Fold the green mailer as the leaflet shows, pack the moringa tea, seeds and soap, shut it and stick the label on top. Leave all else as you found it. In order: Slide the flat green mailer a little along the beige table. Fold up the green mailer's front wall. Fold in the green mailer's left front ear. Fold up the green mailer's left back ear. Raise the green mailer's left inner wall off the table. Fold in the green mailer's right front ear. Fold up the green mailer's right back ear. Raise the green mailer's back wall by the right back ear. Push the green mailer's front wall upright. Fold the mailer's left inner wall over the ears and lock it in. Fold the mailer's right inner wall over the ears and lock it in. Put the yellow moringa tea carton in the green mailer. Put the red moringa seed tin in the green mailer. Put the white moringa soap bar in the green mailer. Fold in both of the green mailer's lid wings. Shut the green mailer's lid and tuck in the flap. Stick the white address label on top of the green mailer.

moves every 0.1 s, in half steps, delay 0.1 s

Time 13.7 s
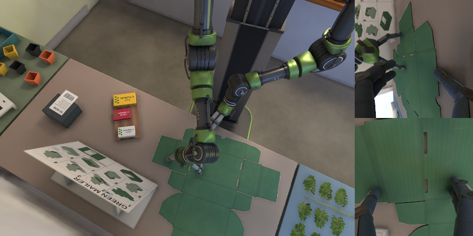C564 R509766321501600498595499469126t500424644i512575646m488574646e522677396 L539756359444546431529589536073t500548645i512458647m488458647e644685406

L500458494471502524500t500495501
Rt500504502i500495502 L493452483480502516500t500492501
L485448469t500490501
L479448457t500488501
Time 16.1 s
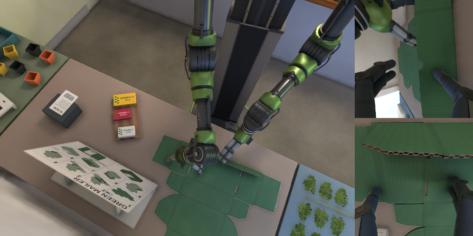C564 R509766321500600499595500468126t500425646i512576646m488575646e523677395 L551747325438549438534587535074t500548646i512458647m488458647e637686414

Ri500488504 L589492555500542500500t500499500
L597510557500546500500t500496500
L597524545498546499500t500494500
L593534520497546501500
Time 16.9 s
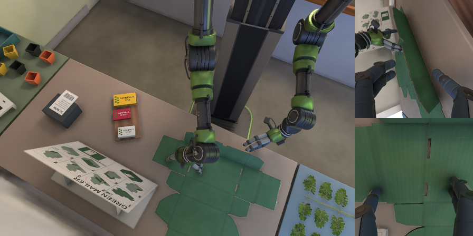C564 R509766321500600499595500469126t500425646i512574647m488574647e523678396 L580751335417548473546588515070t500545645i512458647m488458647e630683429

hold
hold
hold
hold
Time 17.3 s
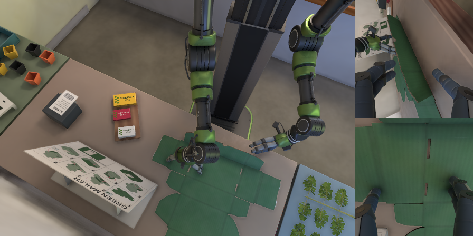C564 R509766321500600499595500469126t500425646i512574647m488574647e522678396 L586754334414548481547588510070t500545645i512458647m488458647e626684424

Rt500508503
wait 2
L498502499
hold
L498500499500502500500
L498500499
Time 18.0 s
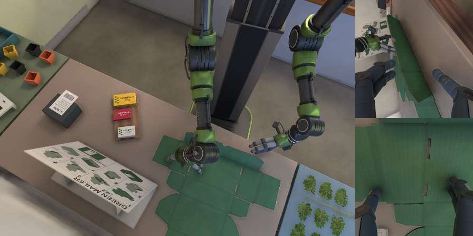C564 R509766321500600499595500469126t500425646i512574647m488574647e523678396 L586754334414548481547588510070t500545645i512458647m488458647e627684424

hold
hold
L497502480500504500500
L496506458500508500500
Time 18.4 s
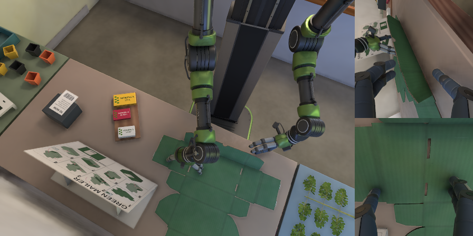C564 R509766321500600499595500469126t500425646i512574647m488574647e523678396 L585754334414548482547588510070t500545645i512458647m488458647e626684424

L495510441500512500500
L495510437500514500500
L490500433500518500500
Ri500490503 L482486430501520498500
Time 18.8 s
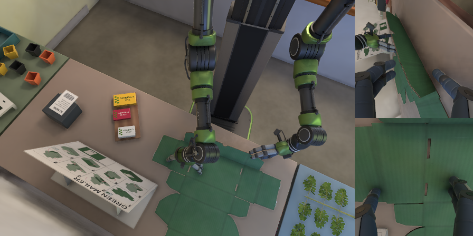C564 R509766321500600499595500469126t500425646i512574647m488574647e522678396 L585756326413548487547588507070t500545645i512458647m488458647e626686414

L470478434499522497500
L457476442499524497500
L446478455500524500500
L437482467500524500500t500499500
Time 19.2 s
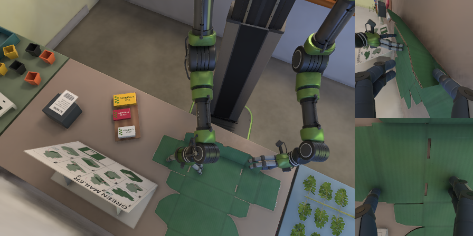C564 R509766321500600499595500469126t500425645i512574647m488574647e522678396 L581753315413548498548587501070t500545645i512458647m488458647e626687399

L431488484500526500500
L430494501500528500500
Rt500508503 L431500516500530500500
L437506529500530500500
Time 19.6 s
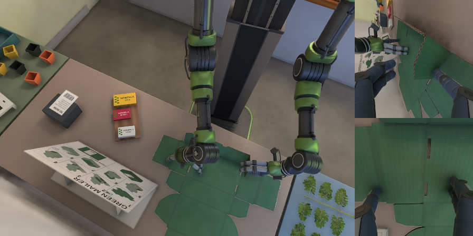C564 R509766321500600499595500469126t500425645i512574647m488574647e522678396 L570751312413548511548587494070t500545645i512458647m488458647e624686389

L446510540500530500500t500498501
L455512550499530502500
L468514555499526502500t500498500
L479514554500522500500
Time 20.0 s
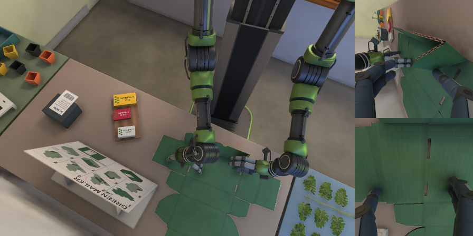C564 R509766321500600499595499469126t500425645i512574647m488574647e522678396 L561752317416548526546587486069t500544646i512458647m488458647e621685385

Rm500495502 L489510538500514500500
R499514510 L495502515
R500514513503494499500 L507488479500500500500t500501500
R498514516503492499500 L524476449500496500500
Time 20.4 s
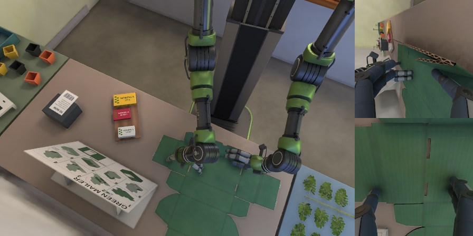C564 R509766321500600499595499469126t500425645i512574647m488574647e522678396 L558754324419548534545588481068t500543646i512458647m488458647e621685387

R500516517500490500500 L553476440500494500500
R500516517500490500500i500491503 L577484444500494500500t500501500
R500516517500490500500 L576496442499490497500
R500516517502490501500i500492503 L561502430498486493500
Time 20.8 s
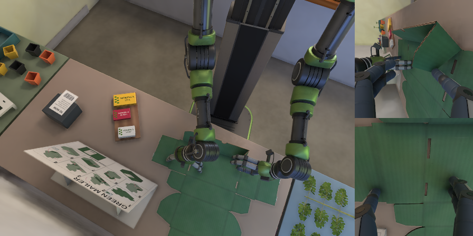C564 R509766322500600499596499474126t500425645i512573647m488574647e522679399 L565751316418548532545588482069t500543646i512458647m488458647e621684382

R501516515503492499500 L547508421499484491500
R499516515503492499500 L541510415497482490500
R499516515 L536512415497482490500
R500516513500494500500 L530514413497482490500
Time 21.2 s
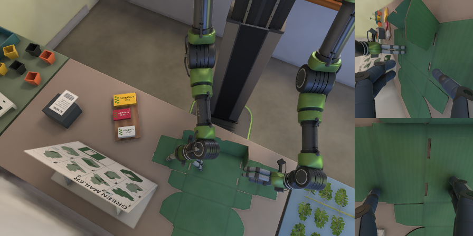C564 R509766323501600500598499478126t500425645i512573647m488574647e522680401 L575752303418551524549586486069t500544646i512458647m488458647e622682374

R499516508500498500500 L513516409497484490500
R500516506500502500500 L495520407497486490500
R499516504t500507503 L488514430
L490508463
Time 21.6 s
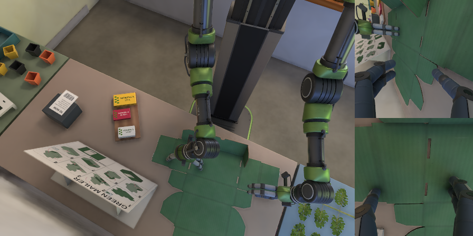C564 R509766324500600499598499479126t500425645i512574647m488574647e522680402 L578755288418555516554583489069t500544646i512458647m488458647e622677361

Ri500492503
hold
Ri500493503
hold
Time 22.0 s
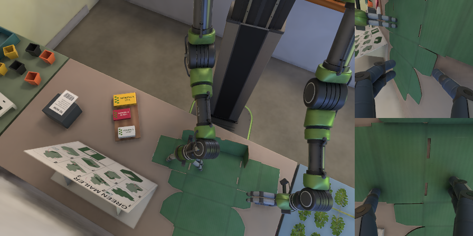C564 R509766323500600499598499478126t500425646i512573647m488574647e523680401 L577756283419557514556582490069t500544646i512458647m488458647e621674355

Ri500493503 L496506505
L492516510
L486520514
L483514513
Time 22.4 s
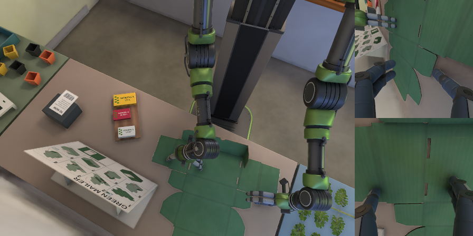C564 R509766323500600499598499478126t500425646i512573647m488574647e522680401 L577757284419557514556582490069t500544646i512458647m488458647e621674355

Rm500496502 L479506512
L475504512t500503500
L480500510502498507500t500504500
Ri500494502m500496501 L487496508506498519500
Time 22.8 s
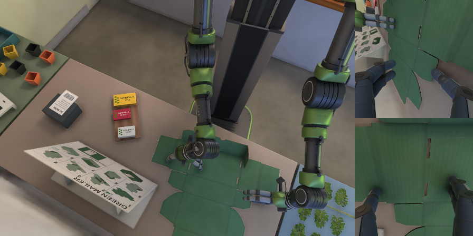C564 R509766323500600499598499478126t500425646i512573647m488574647e522680401 L575758285419558514557582489068t500542645i512458647m488458647e620674356

R500516506502500501500t500508503i500495502 L495490507508498526500t500502501
L495484507508498526500t500501501
Rt500509503i500496501m500498500 L493478508506498519500t500499501
Ri500496501 L486472510t500496501
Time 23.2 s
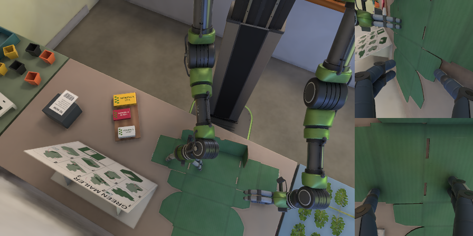C564 R509766324501600499598499478126t500424645i512572648m488572647e522680401 L574756285414549514549587492074t500549645i512458647m488458647e621674355

Rm500499501 L481464512502500507500t500493501
Rt500510504i500497501m500499501 L472460513t500490501
Ri500498501 L464460517t500489501
Ri500499501m500501500 L458462517t500487501
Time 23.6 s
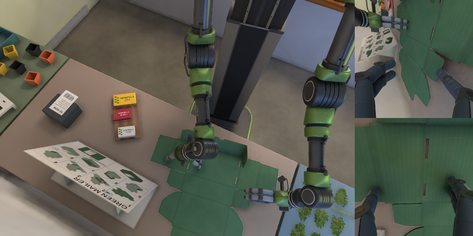C564 R509766324501600500598499478126t500424645i512571647m488571648e522680401 L573751285413546514546589492077t500552645i512458647m488458647e621676358

Ri500501500 L452468521t500488500
Rm500502499 L451472519
Ri500501500m500502499 L448480520502500501500t500499500
Ri500501500m500502499 L447486519t500503500
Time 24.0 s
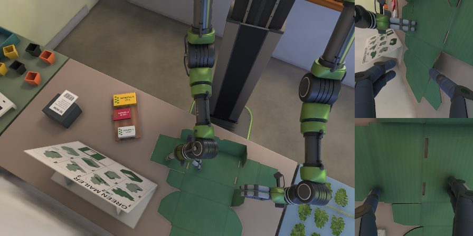C564 R509766324501600499598499478126t500425646i512572648m488572648e522680401 L566744288412546514545589492062t500536645i512458647m488458647e620678363

Ri500501500m500502499 L447494519501500496500t500505500
L445502517500500494500t500506500
Rt500506502 L445512517t500505500
Rm500501500 L447524518t500504500
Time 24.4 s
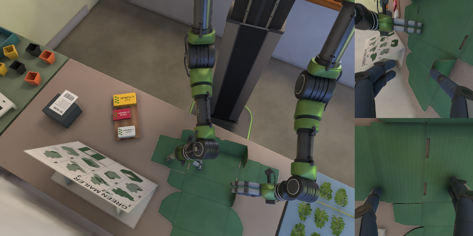C564 R509766323500600500598500478126t500427646i512574647m488574646e522680401 L558743290413548514547588492066t500540645i512458647m488458647e617678365

Rt500505502 L454534516t500504500
Rt500504502i500499500 L459538513
L464540511
Rt500503501 L469540510
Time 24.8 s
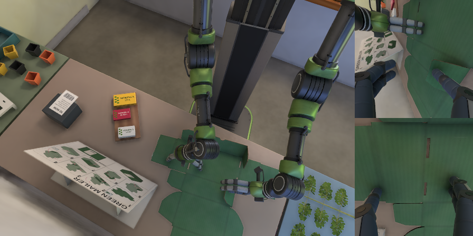C564 R509766323500600500598500478126t500427647i512574647m488574646e523680401 L550748293414549514548587492070t500544645i512458647m488458647e614678364

L478534509
Rt500503501
Rt500502501 L503492499
L525456490
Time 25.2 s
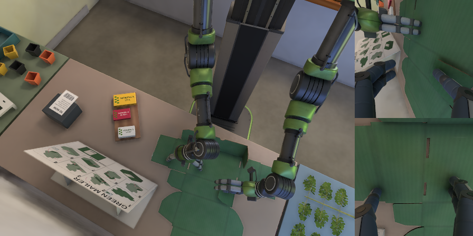C564 R509766323500600500598500478126t500427646i512574646m488574647e523680401 L546754294414549514548587492071t500545645i512458647m488458647e612677362

L552440480t500500501
Rt500501500 L577448474
Rm500501500 L596472481501502498500
Rm500501500 L606494493499504496500t500499500
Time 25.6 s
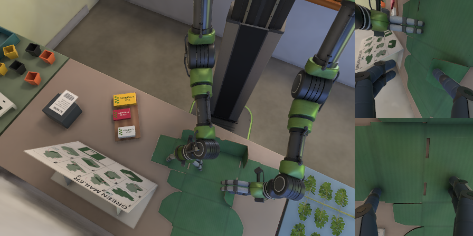C564 R509766323500600499598500478126t500427646i512574646m488574647e523680401 L553746292414549514548587492071t500545646i512458647m488458647e615678365

Rm500500499 L611508509498508495500
Rt500500501m500500499 L614514519498508493500t500499499
L615518521498510493500
L615518521498510493500
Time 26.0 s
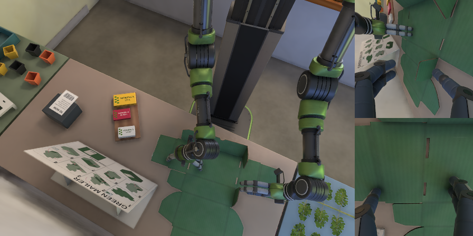C564 R509766323500600499598500478126t500426646i512574647m488574646e522680401 L571746292416551516550586490070t500544646i512458647m488458647e621680367

Ri500501500m500501500 L613522523498510493500
Rt500500499m500501501 L612524525498510493500
L610530526499510491500
L609536528499510491500
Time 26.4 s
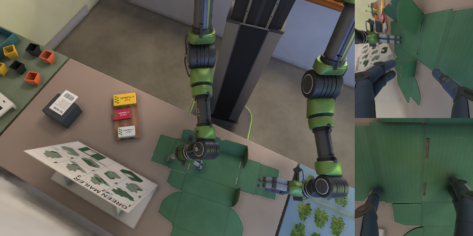C564 R509766323500600500598500478126t500426646i512573647m488574646e523680401 L590750295419554520553584486070t500544645i512458647m488458647e626681369

L589534525
Ri500501500 L554522517499506496500
L523510508
hold
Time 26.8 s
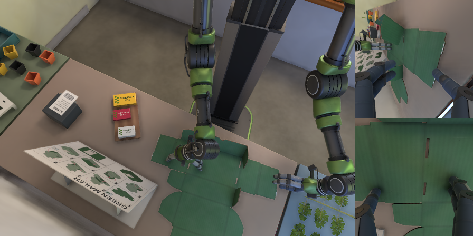C564 R509766323501600499598499478126t500426645i512573647m488574647e522680401 L606755299421557523555582483070t500544645i512458647m488458647e630681370

Rt500499500
Ri500502499
Rm500499499 L497500501
Rt500499500 L492510499
L484520497
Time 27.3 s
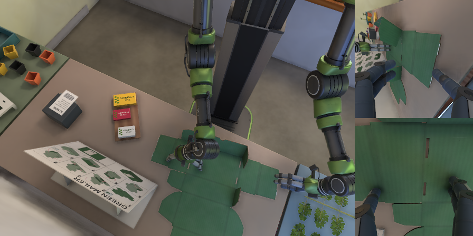C564 R509766323501600499598499478126t500425645i512573647m488574647e522680401 L607756299422558524555582483070t500544645i512458647m488458647e630681370

L479520499
Rt500499500 L476512502
Rm500500501 L474506508
L473502510501500503500t500503501
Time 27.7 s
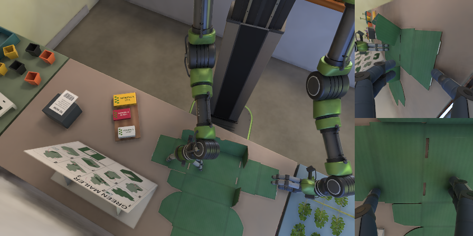C564 R509766323500600500598500478126t500425646i512574647m488574646e522680401 L605758299422558524555582483067t500541645i512458647m488458647e630680368

L483496507505500515500t500504501
L492490504510502527500t500504501
Rt500502501i500502500 L501484503512502538500
L504478501513502543500t500502501
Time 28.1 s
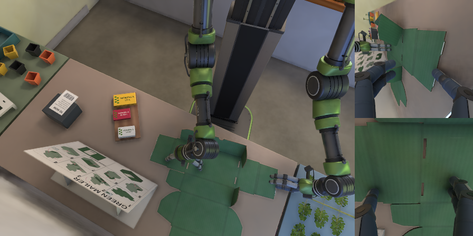C564 R509766323501600499598499478126t500422645i512574646m488573647e522680401 L603757299419553525551584484070t500544645i512458647m488458647e630680367

Rt500504502 L504470501514500543500
Rt500505502 L499462502513500541500t500496501
Ri500502499 L487454506510500531500t500493500
Rt500506503 L473448512t500491500
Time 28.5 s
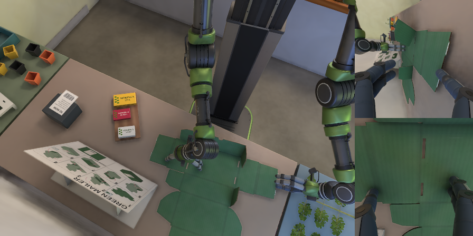C564 R509766323501600499598499478126t500421644i512574647m488573647e522680401 L604753299410533529531595490077t500552646i512458647m488458647e634675358

Rt500508503m500502499 L458448517t500490500
Rt500509503 L448452522t500491500
Rt500510504 L441460524
Rt500510504i500501499 L439468523
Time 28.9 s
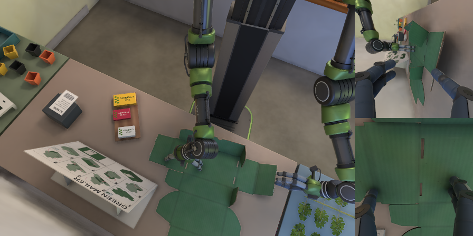C564 R509766323501600499598499478126t500421644i512575647m488574647e522680401 L600744300408527529525596492066t500540645i512458647m488458647e633678363

Rt500511504 L439476523t500504501
Rt500511504 L439484523501500503500t500506501
Rt500511504i500499500 L436500524499500497500t500508501
Ri500498501m500499501 L434506524497500490500t500509501
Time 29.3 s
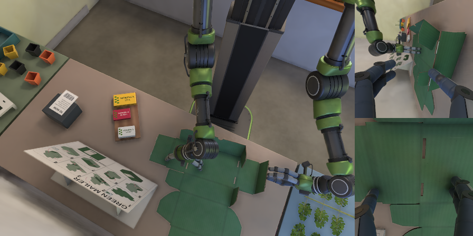C564 R509766324500600499598500478126t500423644i512577645m488576646e522680401 L591739303408525530524597492062t500536645i512458647m488458647e629681369

Rt500510504i500497502m500498502 L434488524494500481500t500511501
Rt500510504i500496502m500497502 L435458522492500474500t500513501
Ri500494503m500496502 L425440527490500469500t500511500
Rt500509504i500493503m500495502 L411436530489500466500t500506500
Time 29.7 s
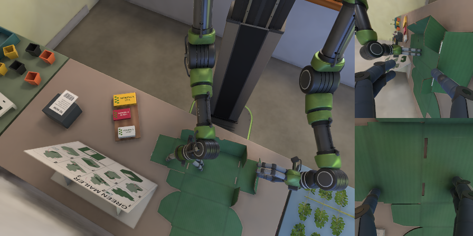C564 R509766323500600499598500478126t500425645i512578645m488578646e523680401 L580738307411534529533594490070t500544646i512458647m488458647e626683377

Rm500494502 L394454537490500469500t500499500
Ri500492503m500494502 L385474538489500471500t500496500
Ri500492503m500493502 L385510538491500471500t500495500
Ri500491503 L394540535491500471500
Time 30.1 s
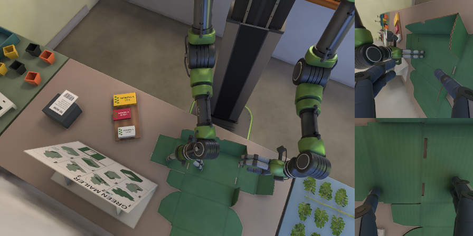C564 R509766323500600499598500478126t500425646i512577645m488577646e523680401 L565730312419552526550585484073t500547646i512458647m488458647e621685384

Rm500493503 L421560527491500471500
Ri500491504m500493503 L450564516489500471500
Ri500490504m500492503 L476548508493500478500
L490520503
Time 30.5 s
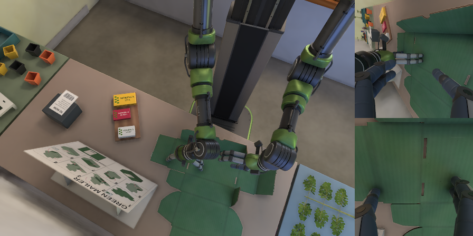C564 R509766323500600499598500478126t500424645i512576645m488576646e523680401 L550738317429567523564575480070t500544646i512458647m488458647e617685384

Rt500510504i500489504m500491503 L509468499
L526422492
Ri500489504 L548398485
Ri500488504 L562398479
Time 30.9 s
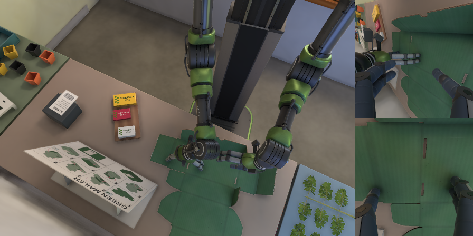C564 R509766323500600499598500478126t500424645i512576646m488575646e523680401 L551736316433571522567571479070t500544646i512458647m488458647e616684384

Rm500491504 L559416483
L545436486
Rt500511504i500488504 L525462494
Rt500511503m500491503
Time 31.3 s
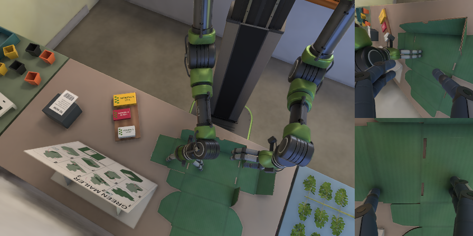C564 R509766323500600499598500478126t500424646i512575646m488575646e523680401 L560721313433571522567571479070t500544646i512458647m488458647e618684384

L502494501
Rm500490503
Rt500511504i500488504
hold
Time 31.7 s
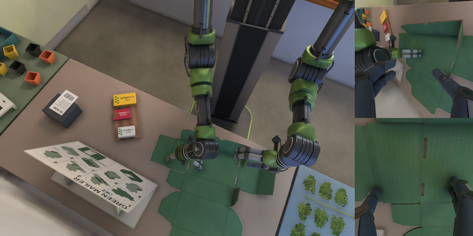C564 R509766323501600499598499478126t500425645i512575646m488575646e522680401 L562719313433571522567571479070t500544646i512458647m488458647e618684383

L517510495
L550530486501500504500
L581548475502500507500
L597558471503500510500
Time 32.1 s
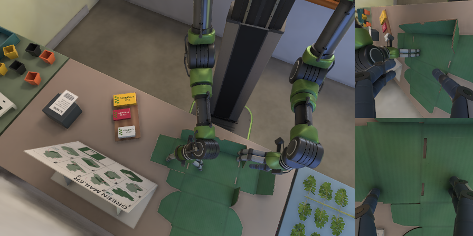C564 R509766323501600499598499478126t500425645i512574646m488574646e522680401 L566722311432570522566572479070t500544646i512458647m488458647e619684383

L602560468503500510500
Ri500488504 L602560468503500510500
L605560467501498509500
Rt500512505i500488504 L604562469502498507500
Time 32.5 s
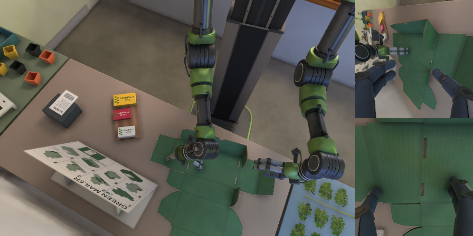C564 R509766323501600499598499478126t500425645i512574646m488574646e522680401 L583732306428565524562576480070t500544646i512458647m488458647e623684382

L602564470502500507500
L600568469502500507500
L581578475502500507500
L555594483502500507500
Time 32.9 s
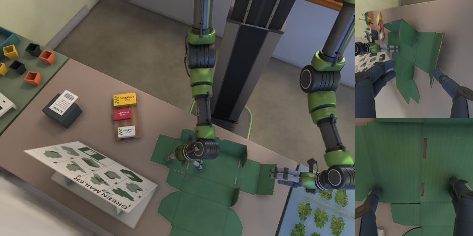C564 R509766323500600499598500478126t500425646i512574646m488574647e522680401 L600742300424561525558580481070t500544646i512458647m488458647e627683376

Ri500488504 L527586495502500507500
L509556499
hold
hold
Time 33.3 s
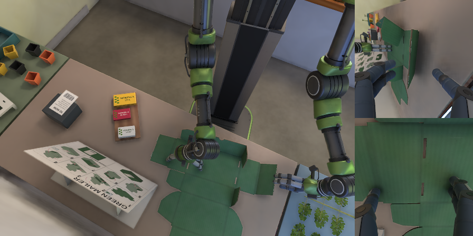C564 R509766323500600499598500478126t500425646i512574647m488574647e522680401 L605755299422557526554582482070t500544646i512458647m488458647e630681369

hold
hold
L493512502
L488524504
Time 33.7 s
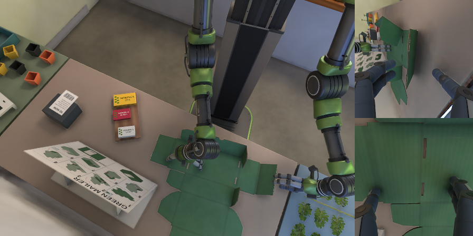C564 R509766323500600499598500478126t500425646i512574647m488574647e522680401 L605755299422557525554582482070t500544646i512458647m488458647e630680369

L483522507
L478514507
L475506510t500502500
Rt500513504 L475504510501500503500t500504500
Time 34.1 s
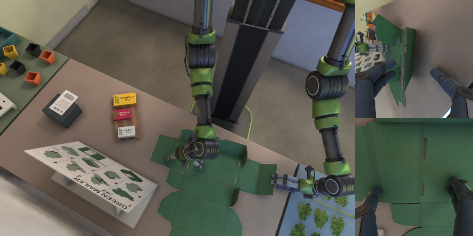C564 R509766323500600499598500478126t500425646i512574647m488574647e522680401 L603758299422558525555582482066t500541646i512458647m488458647e629680369

L485496507504498512500t500505500
L497490503508498524500t500506500
Rt500512504m500491504 L504482499513500534500t500506500
L510476497514500539500t500505500
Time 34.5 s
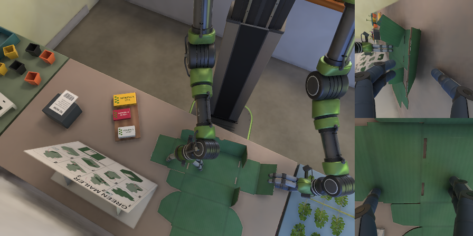C564 R509766323500600499598500478126t500426646i512574647m488574647e522680401 L601757300418551526548586485069t500543646i512458647m488458647e629680368

Rt500511504 L509468499513500541500
Ri500488504 L504460499512500538500t500499500
Rm500492503 L492454504509500529500t500498500
Ri500489504 L479450505
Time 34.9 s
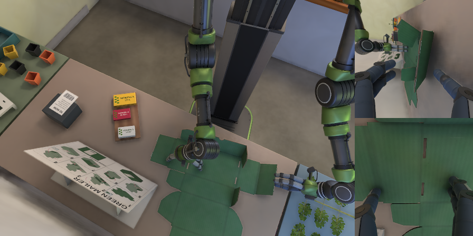C564 R509766323501600499598499478126t500426646i512573647m488573647e522680401 L602752300409529529528596492072t500546646i512458647m488458647e634676360

Rm500492502 L466450511t500498500
Rt500510504 L459452515t500499500
Ri500490504m500493502 L454458518
L449466518
